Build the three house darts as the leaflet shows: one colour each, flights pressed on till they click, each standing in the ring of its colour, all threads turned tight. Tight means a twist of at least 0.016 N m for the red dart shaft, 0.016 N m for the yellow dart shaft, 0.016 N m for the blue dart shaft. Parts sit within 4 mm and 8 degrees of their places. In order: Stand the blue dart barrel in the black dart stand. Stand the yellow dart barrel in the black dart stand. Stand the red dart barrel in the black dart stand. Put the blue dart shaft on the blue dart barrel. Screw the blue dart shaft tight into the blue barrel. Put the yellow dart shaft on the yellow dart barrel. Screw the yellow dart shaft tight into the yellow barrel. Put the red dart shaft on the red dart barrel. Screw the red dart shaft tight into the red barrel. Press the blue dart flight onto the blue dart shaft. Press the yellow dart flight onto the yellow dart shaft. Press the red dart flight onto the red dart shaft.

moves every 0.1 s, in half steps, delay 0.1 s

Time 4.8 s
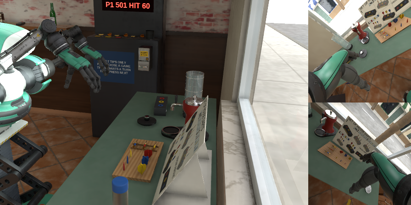C522 R437582492500600500599500484096t515488623i521606624m504606625r487607622l472604602e366575438 L427599603500600500401500515096t515512623i521394624m504394625r488393622l472396602e372596673

hold
R498490500e510506502 L498492500
R494472502500500498500e524512507 L496474500500500498500e504486498
R494456502e532508513 L494456500e514480494
R496452500e534502519 L496452500e516480490
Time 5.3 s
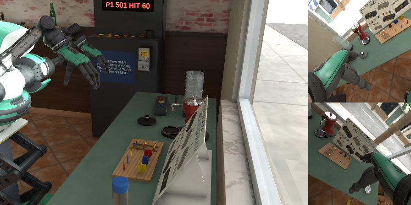C522 R437578492501600501599499484096t515488623i521606624m504606625r487607622l472604602e368576438 L426595603501600500401501516096t515512623i521394624m504394625r488393622l472396602e373595673

R500460500e522494519 L500460500e510478492
R502470500e516492516 L500470500e504478494
R502470500e516496518 L502470500e506480492
R504478500e514500518 L504478500e498478496
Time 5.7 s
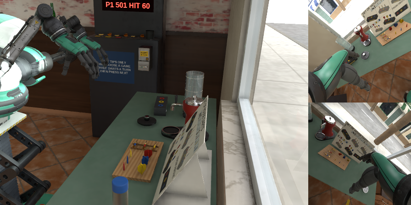C522 R437569492501600501599499484096t515488623i521606624m504606625r487607622l472604602e374576442 L426587603501600500401501516096t515512623i521394624m504394625r488393622l472396602e375590671

R506496500e516512516 L504494500500500502500e500492496
Re512516510 Le504506498
R502506500500500502500
hold
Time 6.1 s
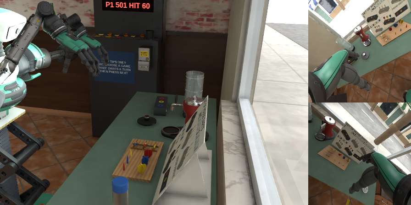C522 R437568492500600501599500484096t515488623i521606624m504606625r487607622l472604602e376578445 L427585603500600500401500516096t515512623i521394624m504394625r488393622l472396602e376588670

hold
hold
B503501500
R500498500 B508502500
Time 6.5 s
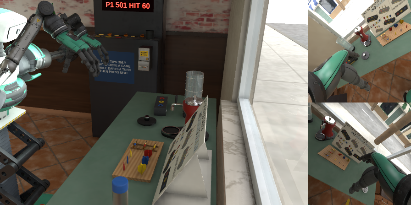C522 R437568492500600501599500484096t515488623i521606624m504606625r487607622l472604602e377578446 L427585603500600500401500516096t515512623i521394624m504394625r488393622l472396602e376588670

B514504500
B519506500
B524507500
B528508499
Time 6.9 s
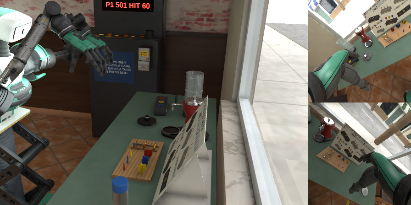C522 R444568493500600501599500484096t515488623i521606624m504606625r487607622l472604602e382578446 L434585604500600500401500516096t515512623i521394624m504394625r488393622l472396602e382588671

B531509499
B534510500
L502500500 B537510500
B539511499
